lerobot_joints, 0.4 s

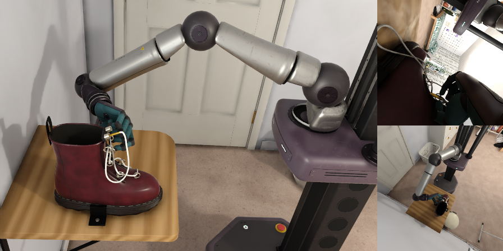R joints 14 76 12 49 -128 -112 -30, 600 120 154, 15 97 -18, -98 17 8, 5, tips 18 32 106, 18 61 108, 6 43 74, -10 40 66, -21 39 59. Torso joints 652. Base. Camera 506 815 748, -10 -80 -59, -99 5 11
{"j1.pos": 14.0, "j2.pos": 75.8, "j3.pos": 12.1, "j4.pos": 48.9, "j5.pos": -127.6, "j6.pos": -112.0, "j7.pos": -29.7, "grip.pos": 5, "thumb_x.pos": 17.5, "thumb_y.pos": 32.4, "thumb_z.pos": 105.9, "index_x.pos": 18.2, "index_y.pos": 61.4, "index_z.pos": 107.6, "middle_x.pos": 6.4, "middle_y.pos": 43.0, "middle_z.pos": 74.2, "ring_x.pos": -10.0, "ring_y.pos": 40.0, "ring_z.pos": 66.1, "little_x.pos": -21.5, "little_y.pos": 39.0, "little_z.pos": 59.4, "t1.pos": 651.8, "forward.pos": 0.0, "left.pos": 0.0, "turn_left.pos": 0.0}

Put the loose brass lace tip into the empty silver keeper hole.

{"j1.pos": 13.9, "j2.pos": 75.6, "j3.pos": 12.2, "j4.pos": 49.4, "j5.pos": -127.4, "j6.pos": -111.6, "j7.pos": -29.8, "grip.pos": 0, "thumb_x.pos": 17.6, "thumb_y.pos": 36.9, "thumb_z.pos": 106.2, "index_x.pos": 18.7, "index_y.pos": 55.1, "index_z.pos": 107.7, "middle_x.pos": 6.3, "middle_y.pos": 43.1, "middle_z.pos": 74.6, "ring_x.pos": -10.0, "ring_y.pos": 40.0, "ring_z.pos": 66.3, "little_x.pos": -20.9, "little_y.pos": 39.0, "little_z.pos": 59.3, "t1.pos": 651.8, "forward.pos": -0.1, "left.pos": 0.2, "turn_left.pos": 0.0}
